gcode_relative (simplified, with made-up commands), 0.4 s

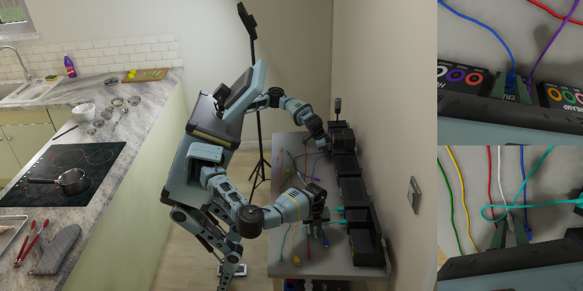R 507 -344 23, 1 -5 -100, 99 16 0, 18. L 609 203 51, 34 0 -94, 0 100 0, 19. Base. Camera 412 -1521 1239, -19 83 -53, 98 14 -13

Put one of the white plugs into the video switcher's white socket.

T1 G91 G1 X0.1 Y0.0 Z-5.8 A0.0 B0.4 C0.0 S0.4
T2 G91 G1 X15.2 Y-0.6 Z-0.6 A0.2 B-0.5 C-0.1 S0.0
M100 (base) -0.4 0.0 0.0
